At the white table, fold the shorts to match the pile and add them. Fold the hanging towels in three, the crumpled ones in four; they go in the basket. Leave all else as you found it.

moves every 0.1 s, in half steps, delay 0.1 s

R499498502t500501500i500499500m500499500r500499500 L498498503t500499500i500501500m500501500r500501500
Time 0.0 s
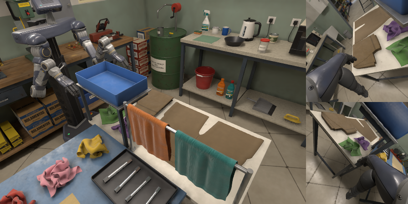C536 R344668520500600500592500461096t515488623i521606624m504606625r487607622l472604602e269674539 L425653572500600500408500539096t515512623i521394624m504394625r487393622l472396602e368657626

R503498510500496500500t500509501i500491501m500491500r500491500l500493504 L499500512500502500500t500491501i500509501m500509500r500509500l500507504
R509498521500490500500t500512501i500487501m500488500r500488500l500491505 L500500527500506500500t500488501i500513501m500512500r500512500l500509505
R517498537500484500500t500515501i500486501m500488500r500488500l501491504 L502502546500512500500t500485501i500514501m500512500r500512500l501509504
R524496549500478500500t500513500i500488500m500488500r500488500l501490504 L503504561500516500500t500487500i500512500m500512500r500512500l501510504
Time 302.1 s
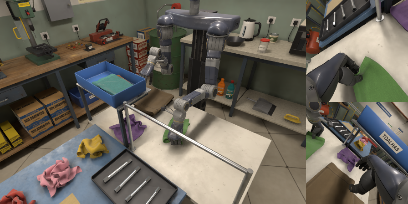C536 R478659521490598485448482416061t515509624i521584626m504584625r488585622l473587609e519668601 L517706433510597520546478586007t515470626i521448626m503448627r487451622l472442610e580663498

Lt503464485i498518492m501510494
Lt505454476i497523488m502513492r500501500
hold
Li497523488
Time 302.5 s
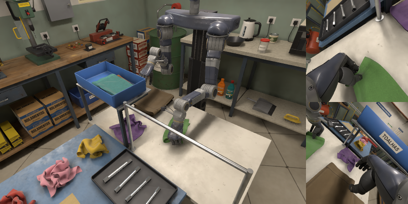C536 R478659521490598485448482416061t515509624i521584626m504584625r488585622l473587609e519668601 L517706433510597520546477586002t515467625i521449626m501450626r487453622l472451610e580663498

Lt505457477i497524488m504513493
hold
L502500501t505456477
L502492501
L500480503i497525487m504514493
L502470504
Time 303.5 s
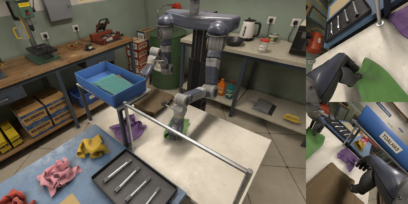C536 R478659521490598485448482416061t515509624i521584626m504584625r488585622l473587609e519668601 L518696434510598519546478586002t516466625i521449626m503450626r487453622l472451610e581662497

L509458521492500504500
L512460524491500506500
L512464524491500506500
L509474521492500504500
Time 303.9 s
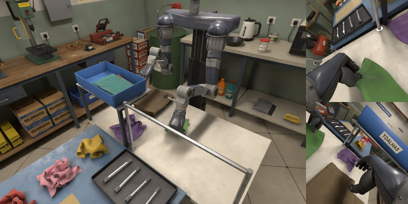C536 R478659521490598485448482416061t515509624i521584626m504584625r488585622l473587609e519668601 L520688438506599513546486587002t516466625i521449626m503449627r487453622l472451610e583664501

L508482516493500503500
L506490509
L502496504
hold
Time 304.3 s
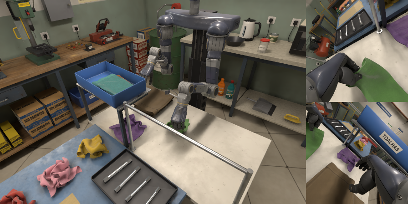C536 R478659521490598485448482416061t515509624i521584626m504584625r488585622l473587609e519668601 L521684441505599509546490588002t516465625i521449626m502449627r487453622l472451610e584665505

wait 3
L500496503
L503486510499502502500
L505474516496502502500
L511460525496502502500
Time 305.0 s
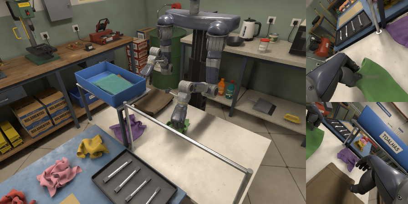C536 R478659521490598485448482416061t515509624i521584626m504584625r488585622l473587609e519668601 L521683442504600508547491588002t516465625i521449626m502449627r487453622l472451610e584665505

L512448531495504504500
L513440534492506504500
L511436535493506503500
L509434536493506503500
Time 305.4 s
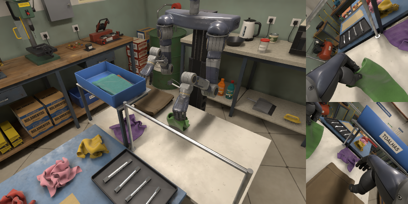C536 R478659521490598485448482416061t515509624i521584626m504584625r488585622l473587609e519668601 L524671448502600503550496586002t516465625i521448626m502449627r487453622l472451610e585666507

L508434533492508504500
L507432532494508505500
L505430531495508504500
L503432530495508504500
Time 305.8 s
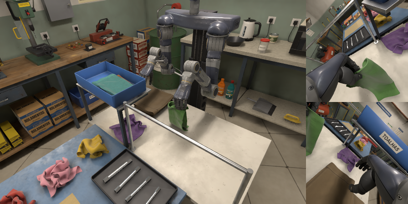C536 R478659521490598485448482416061t515509624i521584626m504584625r488585622l473587609e519668601 L525656455498600498555503584002t516465625i521448626m502449627r487453622l472451610e584665504

L503432530494508505500e484482454
L503434527494506505500
L501438523495506504500e483472445
L497448518496508502500e516458420
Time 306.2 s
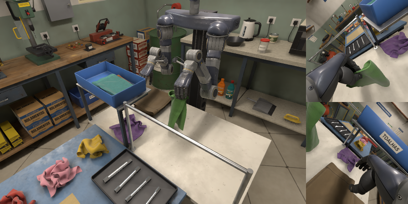C536 R478659521490598485448482416061t515509624i521584626m504584625r488585622l473587609e519668601 L525642460495600493559509581001t516465625i521448626m502449627r487453622l472451610e580661495

L499464512e549450405
L505484506500502500500e546462437
Le522484476
hold
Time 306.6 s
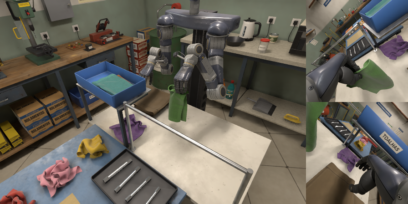C536 R478659521490598485448482416061t515509624i521584626m504584625r488585622l473587609e519668601 L525636462494599492561510578001t516465625i521448626m502449627r487453622l472451610e586652479

hold
hold
hold
R502500501 L500498503
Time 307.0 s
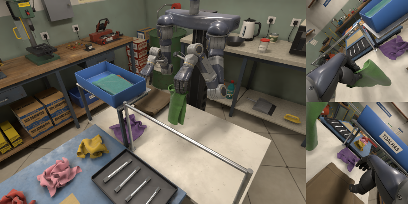C536 R478659521490598485448482416061t515509624i521584626m504584625r488585622l473587609e519668601 L525636462494599492561510578001t516465625i521448626m502449627r487453622l472451610e586652479

hold
hold
L499500502
hold
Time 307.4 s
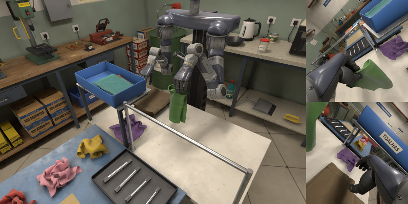C536 R478659521490598485448482416061t515509624i521584626m504584625r488585622l473587609e519668601 L525636462494599492561510578001t516465625i521448626m502449627r487453622l472451610e586652479

L500498503
R500494503 L502492504
R500484503e504486495 L500482503e500486500
R500472503e503470500 L500472503e502474504
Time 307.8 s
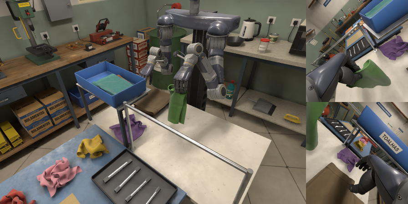C536 R478659521490598485448483416061t515509624i521584626m504584625r488585622l473587609e519668600 L525635462494599492561510578001t516465625i521448626m502449627r487453622l472451610e586651478

R502460501e501460498 L502462501e502464504
R500452503e504458488 L502452504e498456496
R500446503e507458480 L500446503e494450491
R502452501e503458490 L502452501e498454496
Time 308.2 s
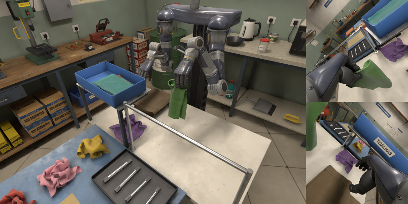C536 R478649521490598485448482416061t515509624i521584626m504584625r488585622l473587609e520660599 L525626463494599492561510578001t516465625i521448626m502449627r487453622l472451610e586644478

R502456501e501458496 L502456501e502456497
R500458503e501458496 L500456503e502456497
R500460503e499458502 L500458503e500462503
R500460503e499458502 L500460503e499464504
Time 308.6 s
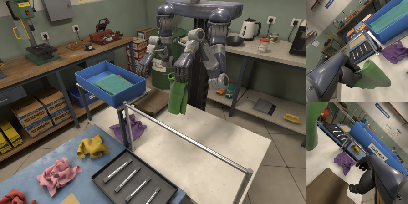C536 R478639521490598485448483416061t515509624i521584626m504584625r488585622l473587609e520651598 L525616462494599492561510578001t516465625i521448626m502449627r487453622l472451610e585633477

R500460503e500458500 L500458503e500462503
R500458503e501458498 L500456503e500460500
R502458501e500458500 L500458503e502460501
R502458501e500458497 L500456503e500458500
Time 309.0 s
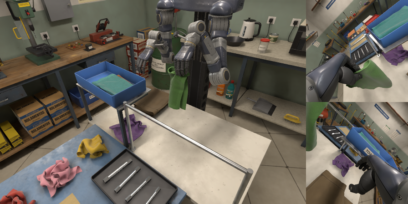C536 R478630521490598485448482416061t515509624i521584626m504584625r488585622l473587609e520642598 L525607462494599492561510578001t516465625i521448626m502449627r487453622l472451610e585624477

R500458503e500458497 L502456501e500458500
R502458504e498458499 L502458501e502460501
R502460504e500460500 L502460504e502462501
R500460503e501460498 L502458504e500460500
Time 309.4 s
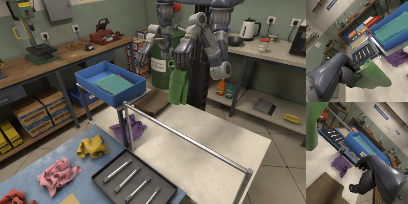C536 R479621521490598485448483416061t515509624i521584626m504584625r488585622l473587609e520633598 L525598462494599492561510578001t516465625i521448626m502449627r487453622l472451610e585615477

R500464503e496460505 L500462503e504464505
R500474503e493462517 L500472503e508472513
R500486503e493476513 L500486503e507486510
hold
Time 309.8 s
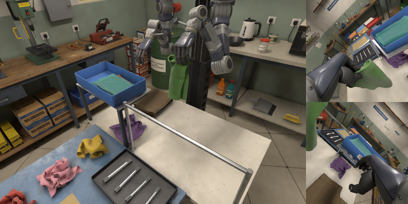C536 R478615521490598485448483416061t515509624i521584626m504584625r488585622l473587609e519624600 L525591462494599492561510578001t516465625i521448626m502449627r487453622l472451610e586607478

hold
hold
hold
hold
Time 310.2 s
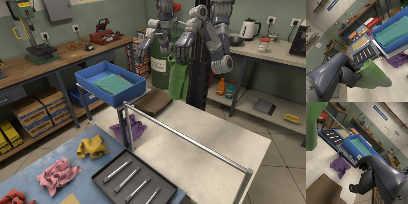C536 R478615521490598485448483416061t515509624i521584626m504584625r488585622l473587609e519623601 L525591462494599492561510578001t516465625i521448626m502449627r487453622l472451610e586607479

hold
hold
hold
hold
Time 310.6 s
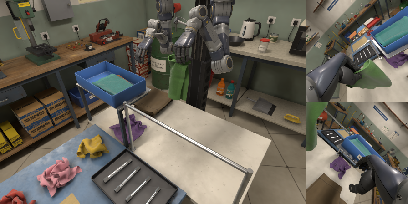C536 R478615521490598485448482416061t515509624i521584626m504584625r488585622l473587609e519623601 L525591462494599492561510578001t516465625i521448626m502449627r487453622l472451610e586607479

hold
hold
hold
hold
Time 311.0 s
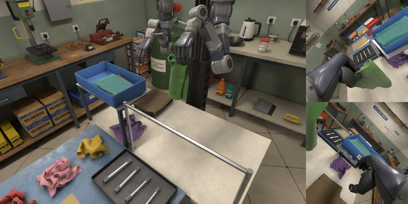C536 R478615521490598485448483416061t515509624i521584626m504584625r488585622l473587609e519623601 L525591462494599492561510578001t516465625i521448626m502449627r487453622l472451610e586607479

hold
hold
hold
hold
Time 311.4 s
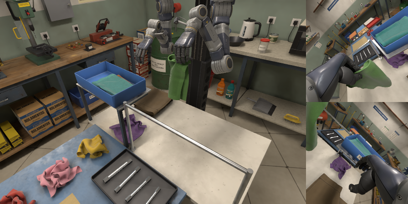C536 R478615521490598485448483416061t515509624i521584626m504584625r488585622l473587609e519623601 L525591462494599492561510578001t516465625i521448626m502449627r487453622l472451610e586607479

hold
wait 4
L496480505499500502500e513468462
L490462507498500503500e520434428
L483446507496502502500e513406413
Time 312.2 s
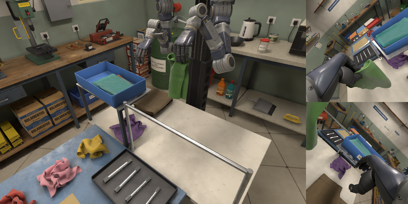C536 R478615521490598485448482416061t515509624i521584626m504584625r488585622l473587609e519623601 L524588463493599491561511578001t516465625i521448626m502449627r487453622l472451610e587604476

L474436508496502502500e500390418
L466428510498502503500e486388431
L460426511496502505500e473396448
L457430511495502504500e472402460
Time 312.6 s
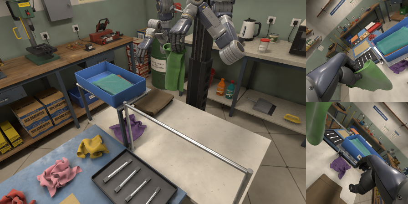C536 R478615521490598485448482416061t515509624i521584626m504584625r488585622l473587609e519623601 L518574464491599489562514577001t516465625i521448626m502449627r487453622l472451610e587582458

L454436509496502502500e474404471
L452444505498502503500e478406482
L450450504e485414487
L449460505499504502500e485420494
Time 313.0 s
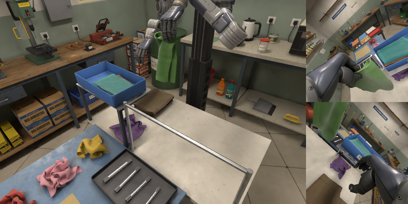C536 R478615521490598485448482416061t515509624i521584626m504584625r488585622l473587609e519623601 L507561465489599487562517576001t516464625i521448626m502449627r487453622l472451610e581560452

L445466505e486420499
L437470501e475434504
L431472500499502502500e459456509
L427474499499504502500e445474515
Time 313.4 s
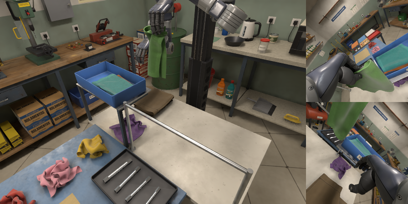C536 R478615521490598485448482416061t515509624i521584626m504584625r488585622l473587609e519623601 L494554465489598487564517575001t516464625i521448626m502449627r487453622l472451610e576543451

L424476496e444480516
L421480493e444482519
L421484490500502500500e445484522
L425486488
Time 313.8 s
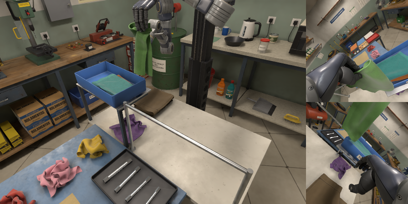C536 R478615521490598485448482416061t515509624i521584626m504584625r488585622l473587609e519623601 L476550463489599487565517574001t516464625i521448626m502449627r487453622l472451610e564537455

L429492483499502502500
L430496477
L431500470
L430504467
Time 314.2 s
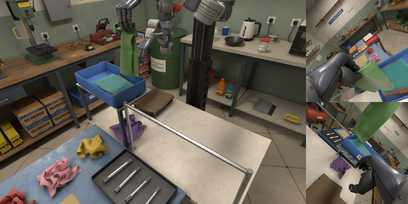C536 R478614521490598485448482416061t515509624i521584626m504584625r488585622l473587609e519623601 L460548459489599487566517573001t516464625i521448626m502449627r487453622l472451610e553535461

L433508464
L438512463
L447516461
L455526463
